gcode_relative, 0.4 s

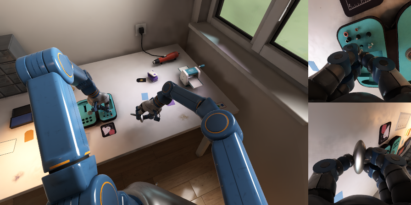R 467 272 67, -35 56 -75, -40 64 66, 15, tips 0 -20 115, 16 18 117, -15 18 117. L 440 485 60, 13 -20 -97, -47 85 -23, 0, tips 0 9 116, 17 -9 120, -16 -4 118. Camera 52 30 753, 59 25 -77, 39 -92 0

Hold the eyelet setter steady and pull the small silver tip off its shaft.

T1 G91 G1 X0.0 Y0.0 Z0.0 A0.0 B0.0 C0.0 S0.7
T2 G91 G1 X-0.6 Y-0.4 Z-1.8
